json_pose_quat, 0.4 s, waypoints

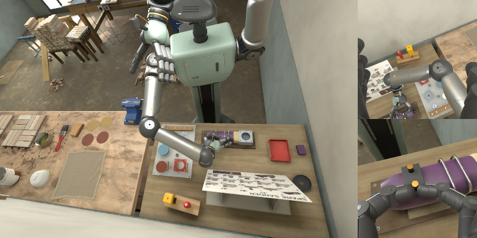R 365 9 88, -76 33 -56, 39 92 1, 2, tips 0 -12 129, 23 82 143, 0 7 131, -23 90 139. L 388 -187 707, 69 -39 -61, -58 -80 -15, 126, tips 0 76 145, 23 -74 147, 0 -74 147, -23 -74 147. Base. Camera 792 -35 1087, -50 -15 -85, 6 98 -21
{"right": {"position": [0.365, 0.009, 0.088], "rotation": [0.457, -0.172, -0.867, -0.098], "gripper": 0.002, "thumb": [0.000, -0.012, 0.129], "index": [0.023, 0.082, 0.143], "middle": [0.000, 0.007, 0.131], "ring": [-0.023, 0.090, 0.139]}, "left": {"position": [0.388, -0.187, 0.707], "rotation": [0.069, 0.843, -0.308, 0.437], "gripper": 0.126, "thumb": [0.000, 0.076, 0.145], "index": [0.023, -0.074, 0.147], "middle": [0.000, -0.074, 0.147], "ring": [-0.023, -0.074, 0.147]}, "base": [0.000, 0.000, 0.000]}

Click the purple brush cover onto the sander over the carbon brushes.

{"right": {"gripper": 0.013, "thumb": [0.000, -0.018, 0.129], "index": [0.023, 0.094, 0.136], "middle": [0.000, 0.015, 0.131], "ring": [-0.023, 0.098, 0.133]}}
